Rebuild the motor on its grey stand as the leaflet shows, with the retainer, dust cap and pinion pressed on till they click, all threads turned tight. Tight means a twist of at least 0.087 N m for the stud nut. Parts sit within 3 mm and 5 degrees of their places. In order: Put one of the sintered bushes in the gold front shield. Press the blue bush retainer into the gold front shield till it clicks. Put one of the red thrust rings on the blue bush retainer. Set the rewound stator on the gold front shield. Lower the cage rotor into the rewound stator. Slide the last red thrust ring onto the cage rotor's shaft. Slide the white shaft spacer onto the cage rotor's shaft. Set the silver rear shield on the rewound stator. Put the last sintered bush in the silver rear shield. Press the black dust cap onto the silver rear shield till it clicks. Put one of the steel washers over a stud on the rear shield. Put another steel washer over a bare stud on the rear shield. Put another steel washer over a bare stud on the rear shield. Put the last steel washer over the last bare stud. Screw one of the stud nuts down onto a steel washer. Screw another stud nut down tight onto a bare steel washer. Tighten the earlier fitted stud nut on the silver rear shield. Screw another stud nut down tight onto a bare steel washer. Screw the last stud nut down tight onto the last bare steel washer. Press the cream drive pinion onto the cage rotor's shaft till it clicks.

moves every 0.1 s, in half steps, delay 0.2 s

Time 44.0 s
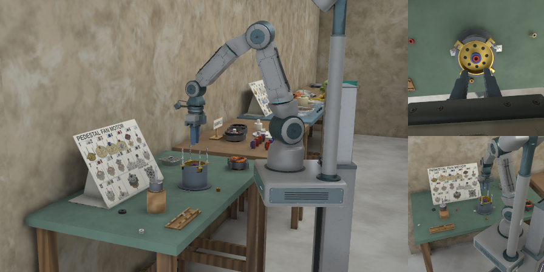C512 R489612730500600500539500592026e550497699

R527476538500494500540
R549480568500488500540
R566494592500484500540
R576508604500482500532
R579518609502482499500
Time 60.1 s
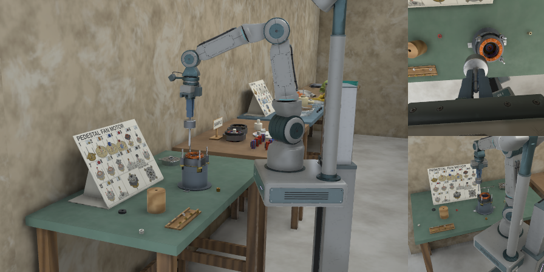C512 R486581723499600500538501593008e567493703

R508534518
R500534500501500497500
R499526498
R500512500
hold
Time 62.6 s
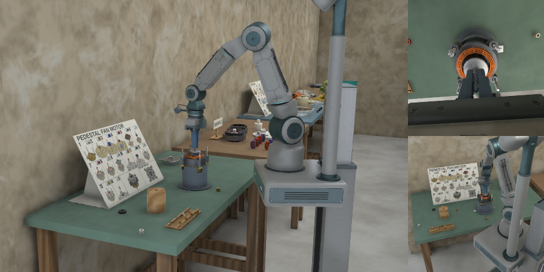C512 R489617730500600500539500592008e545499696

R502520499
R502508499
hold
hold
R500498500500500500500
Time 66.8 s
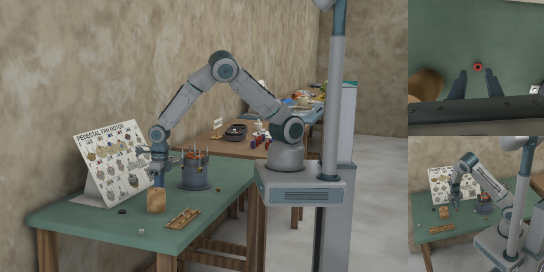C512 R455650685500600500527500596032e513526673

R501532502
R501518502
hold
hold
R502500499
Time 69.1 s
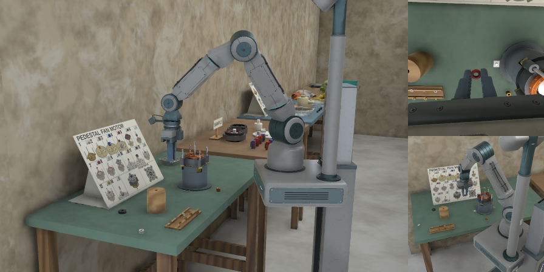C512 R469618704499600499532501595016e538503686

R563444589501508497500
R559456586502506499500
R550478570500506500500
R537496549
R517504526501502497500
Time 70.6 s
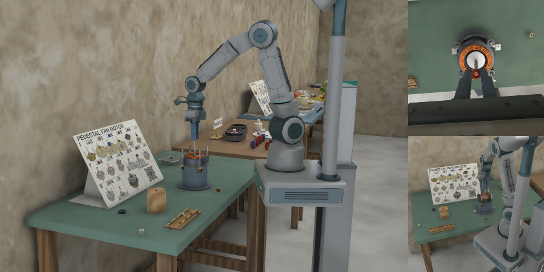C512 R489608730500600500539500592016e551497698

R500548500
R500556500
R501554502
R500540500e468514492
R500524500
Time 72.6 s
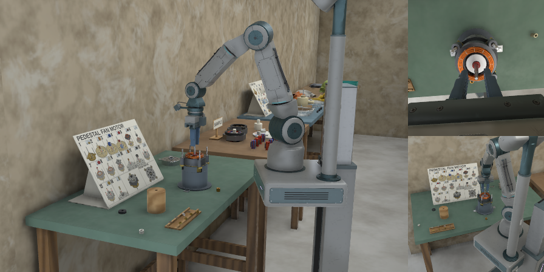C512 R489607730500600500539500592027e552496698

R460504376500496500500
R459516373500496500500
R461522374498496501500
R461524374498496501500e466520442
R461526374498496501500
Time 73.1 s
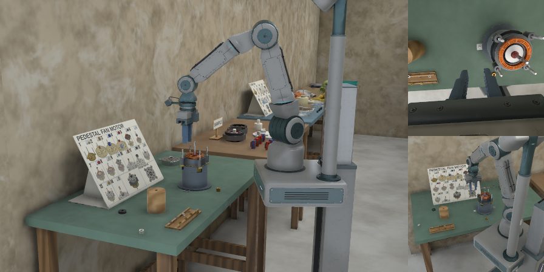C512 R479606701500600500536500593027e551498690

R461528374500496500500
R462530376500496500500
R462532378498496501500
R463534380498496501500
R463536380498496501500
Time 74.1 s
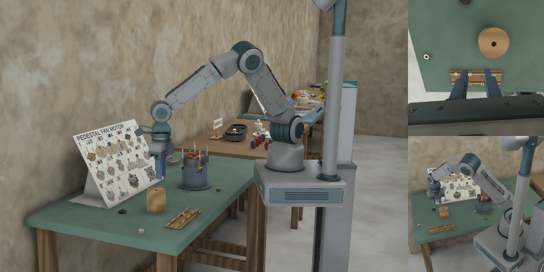C512 R458624637500600500530500595027e532521655

R464558390499496503500
R467566397
R472570412500496500500
R480568439
R487558466
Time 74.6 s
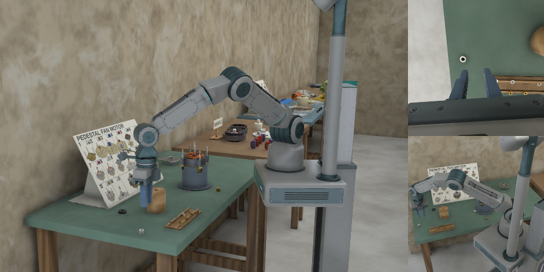C512 R449640609500600501527499596027e521544642

R492532490
R497510499
hold
hold
hold
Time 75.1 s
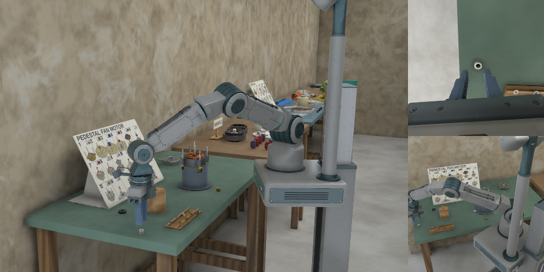C512 R448648604500600500527500596027e519551639

hold
R499500503
hold
R499498503
hold
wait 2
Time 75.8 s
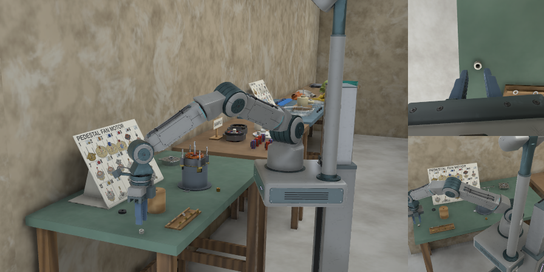C512 R447648605500600500527500596027e519551639

R499520504
R499538509
R500544506
R501534502498500501500
R500520500
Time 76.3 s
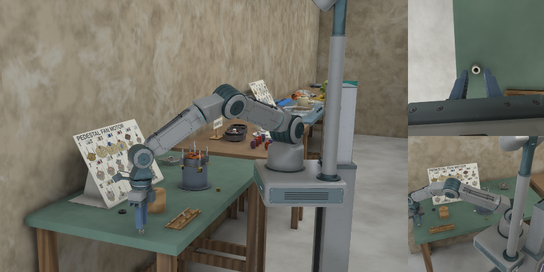C512 R447654606500600500527500596027e517554639

hold
hold
hold
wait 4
R502500499500500500485
hold
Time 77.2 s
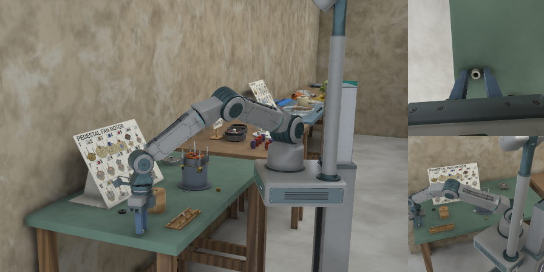C512 R447657606500600500527500596027e517555639

hold
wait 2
R498498501500500500497
hold
R500500500
hold
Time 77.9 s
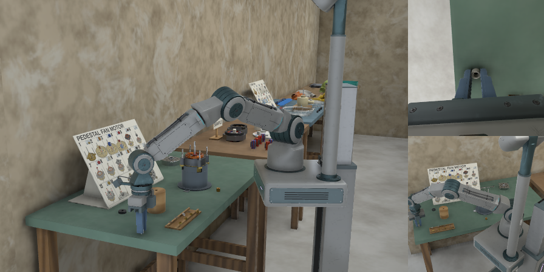C512 R447657606500600500527500596015e517555639

hold
R500486500e509494495
R501468504
R507442521
R512424544500502500500
R522418573
R531422595500502500500
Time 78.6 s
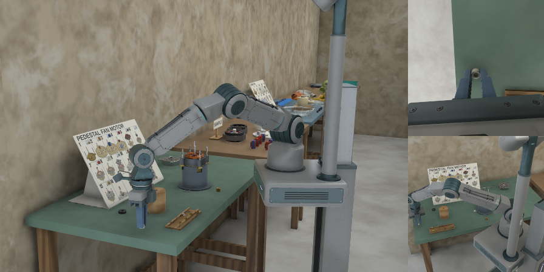C512 R448648608500600500527500596015e520546641

R536430610502504499500
R536438617502504499500
R536446619502504499500
R537450620502504499500
R538452624502504499500
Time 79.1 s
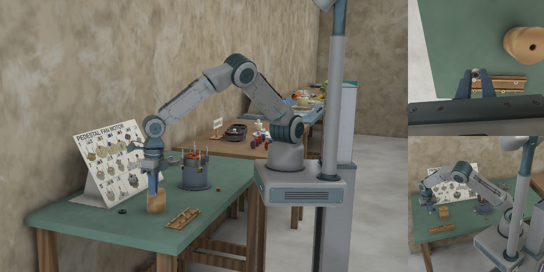C512 R457629634499600499529501596015e530521656

R538454624e539444563
R538458624499504498500e539450563
R538460624501504497500
R539460626502504499500
R539462626502504499500
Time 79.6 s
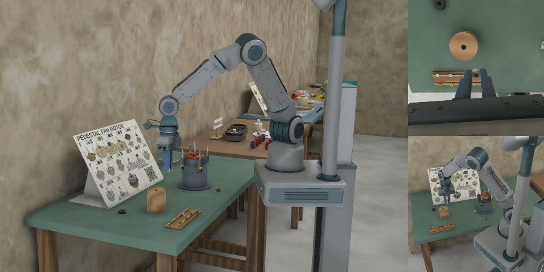C512 R468617666500600499533501594015e540506673

R539464626502504499500
R539466628502504499500
R539468628502504499500
R539470626502504499500
R538472622501504497500
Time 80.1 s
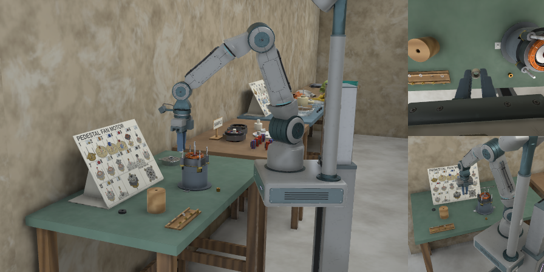C512 R479608699499600500536501593015e551498690

R538478616501504497500
R531486595
R522492568500502500500
R510498537
hold
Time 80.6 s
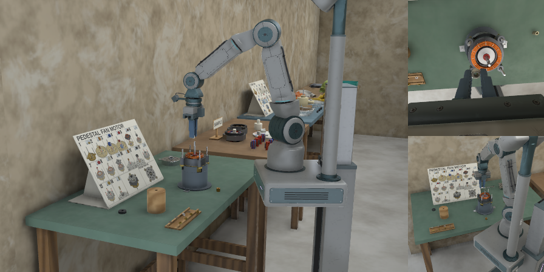C512 R488602727500600500538500592015e557495700

hold
hold
hold
hold
R500512500
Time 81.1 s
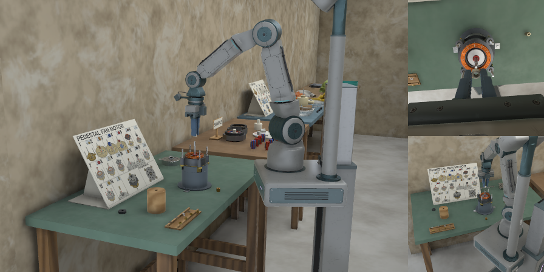C512 R489602730500600500539500592015e556495700

R502522499
R502524499
R500520500
R501518502
R500522500e482506489
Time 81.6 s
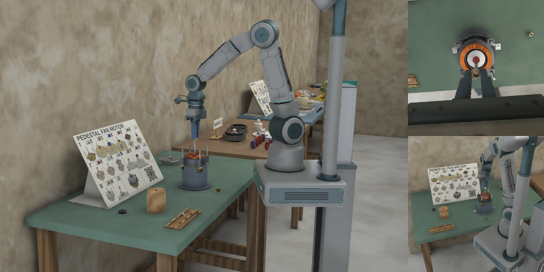C512 R489607730500600500539500592015e553496699

R500532500
R500542500
R500548500
R500548500
R500536500
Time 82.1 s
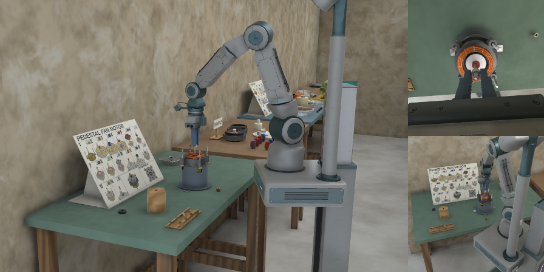C512 R489616730500600500539500592015e546499697

R500522500
R500510500
hold
R500500500
hold
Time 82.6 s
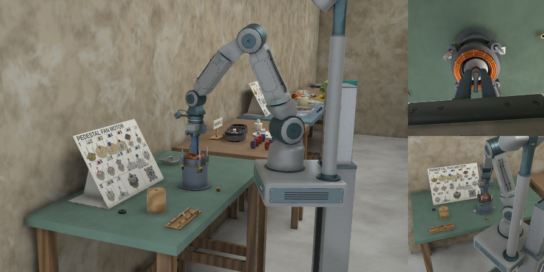C512 R489621730500600500539500592015e542501696

R500500500500500500540
R500500500500500500540
R500500500500500500540
R500500500500500500540
R500500500500500500540
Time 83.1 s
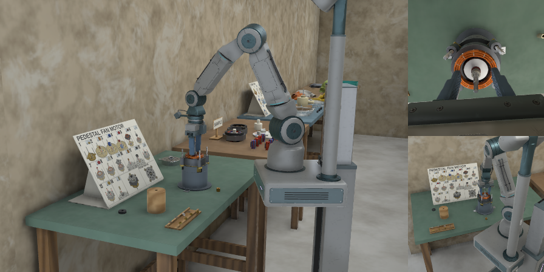C512 R489621730500600500539500592063e542501696

R500500500500500500517
hold
hold
R500498500
R500486500
R500470500
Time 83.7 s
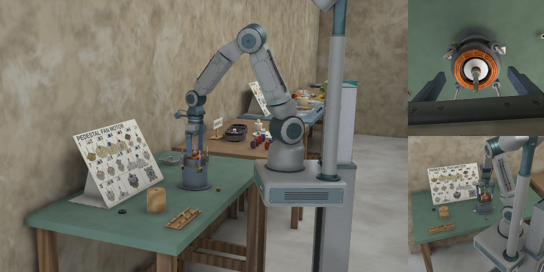C512 R489621730500600500539500592110e542501696

R500454500
R499448509500502500500
R484454547500504500500
R468466590502508499500
R456490617502510499500
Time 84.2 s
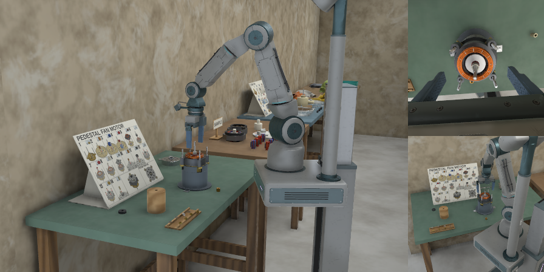C512 R488611734500600500540500592110e548498698

R454510624500512500500
R455522626500512500500e402552542
R455528626500510500500e407558551
R456534624500510500500e415564563
R456538624501512502500e425568573
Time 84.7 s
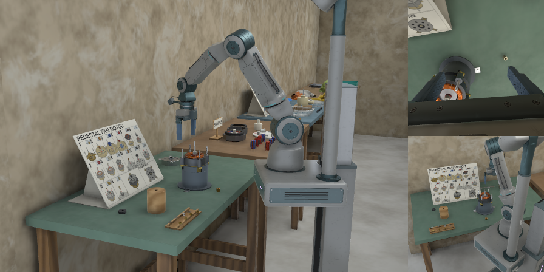C512 R477612766500600500549500587110e526509708

R456542624501512502500
R457546619503510501500
R456552617503510501500
R457556615501510502500
R461564607501510502500
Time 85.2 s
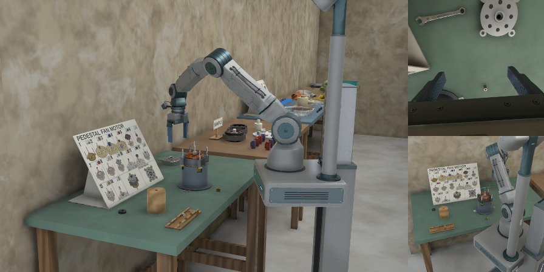C512 R466624798500600500557500582110e509530730

R465568593501510502500
R473566566
R483558539503504501500
R492534515
hold
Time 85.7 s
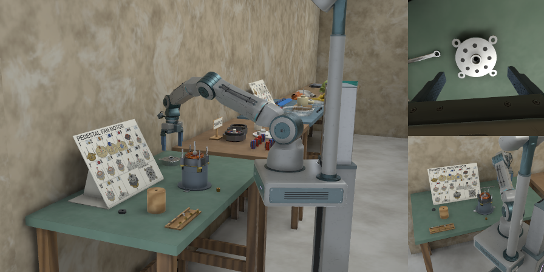C512 R459641820500600500563500578110e504554749

R497498499
hold
R497504499
R499516498
R499532496
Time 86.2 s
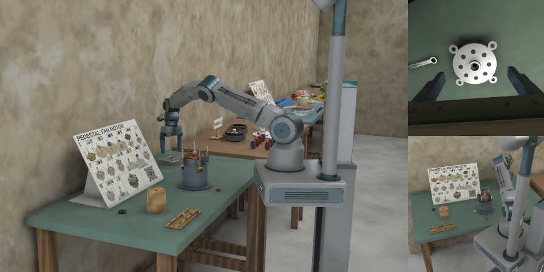C512 R458642820500600500563500577110e503555750

R499546496
R499554498e489532506
R500546500e490530503
R499532498e492520502
R500514500e496510501
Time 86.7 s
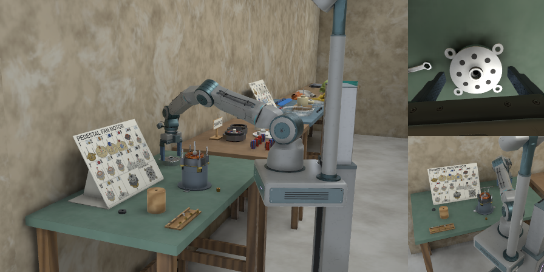C512 R458653820500600500563500577110e501561750

R500506500
hold
hold
R500498500500500500460
R500498500500500500460
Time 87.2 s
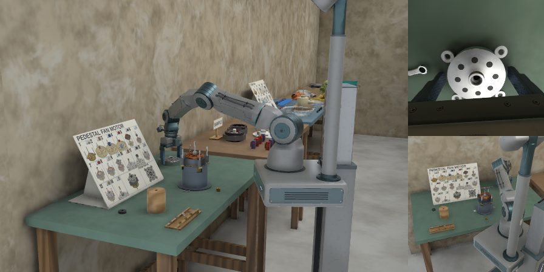C512 R458655819500600500563500577110e501562750

R500500500500500500460
R500500500500500500490
R500500500500500500490
R500500500500500500490
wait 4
R500486500
R501468497
R506438486500498500500
R513416468500496500500
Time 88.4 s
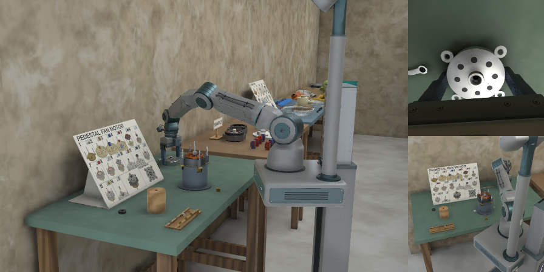C512 R458654820500600500563500577096e501560750

R521402443500494500500
R528404419500494500500
R534412405499492498500
R537420400499490498500e535402413
R540426397499490498500e543410412
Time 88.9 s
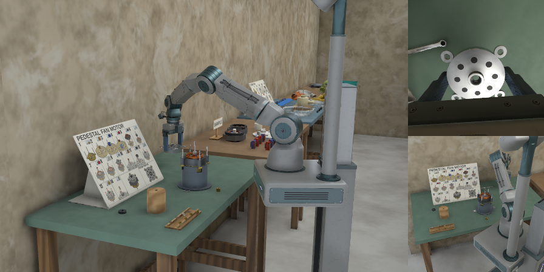C512 R462632806499600501560500580096e506535734

R541430392497490499500e553414416
R541436388497490499500
R541440388500490500500
R543444385500490500500
R543446385499490498500
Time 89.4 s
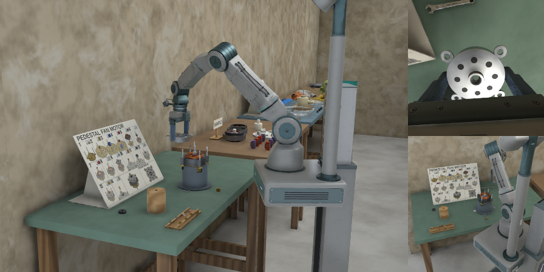C512 R472614778499600500552500585096e521513712

R542450383499490498500
R542456383499490498500
R542464383500490500500
R540476390498490501500
R531494414497492499500
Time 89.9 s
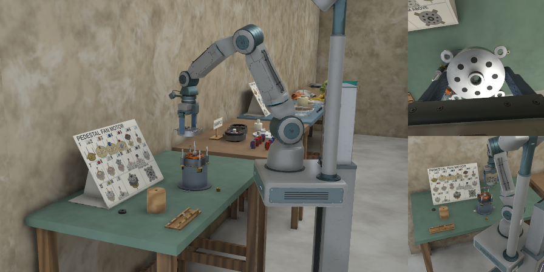C512 R483602747500600501544500590096e547498700

R521510441499494498500
R509512470
hold
R500498500
hold
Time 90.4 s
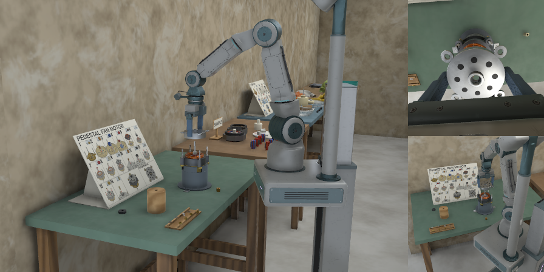C512 R489602730500600500539500592096e557495700

R500502500
R500514500
R500526500
R500532500
R500532500
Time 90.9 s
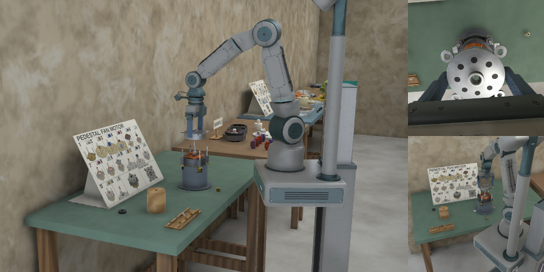C512 R489604730500600500539500592096e554496699

R500526500
R500520500
R500518500
R500520500
R500526500e478510490
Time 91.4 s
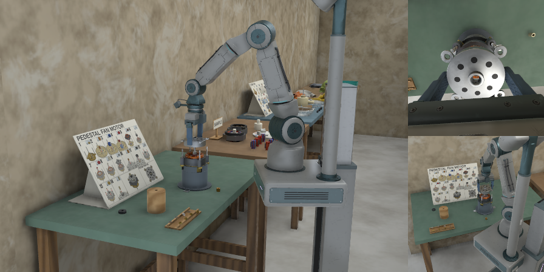C512 R489611730500600500539500592096e549497698

R500532500e474512490
R500528500e477510493
R501518502
R502512499
R502512499
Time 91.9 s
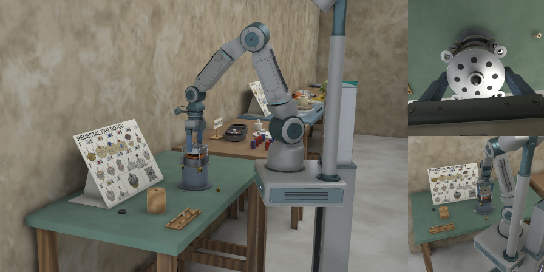C512 R489618730500600500539500592096e543500696

R500508500
R498506501
R500510500
R500514500
R500510500
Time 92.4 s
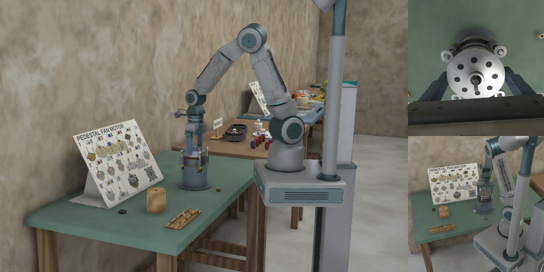C512 R489621730500600500539500592096e541501696

hold
hold
R500498500
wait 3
R500500500500500500511
hold
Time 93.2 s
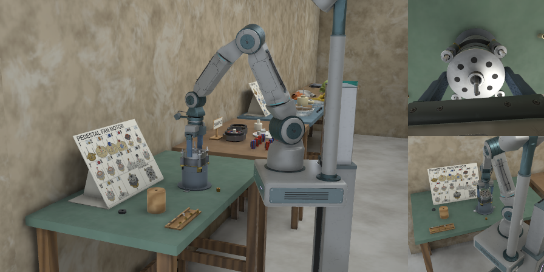C512 R489623730500600500539500592096e540501696

hold
hold
R500492500
R501474502
R501450502
R502426499
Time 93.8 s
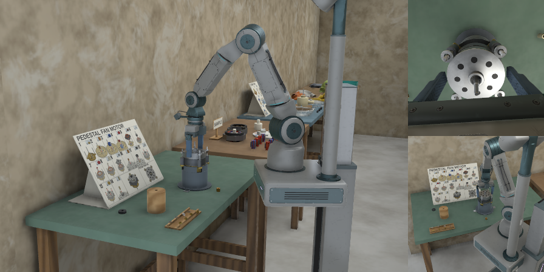C512 R489622730500600500539500592107e542500696

R501418497
R500424500
R501444502
R500472500
hold
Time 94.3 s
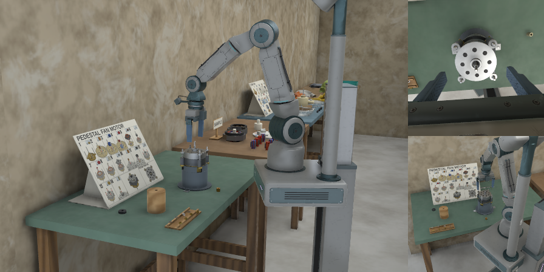C512 R489603730500600500539500592107e556495699

hold
hold
R501500502 B497500497
B487500486
B474501472
